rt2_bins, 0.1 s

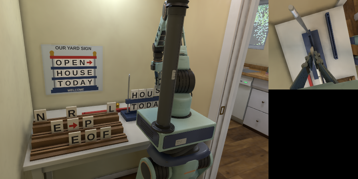R 487 -179 224, 0 -11 -99, -100 -1 0, 7. Base. Camera -571 482 572, 87 -39 -30, -39 -92 6

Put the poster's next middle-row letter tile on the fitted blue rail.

0 128 129 126 129 130 128 255 128 128 128
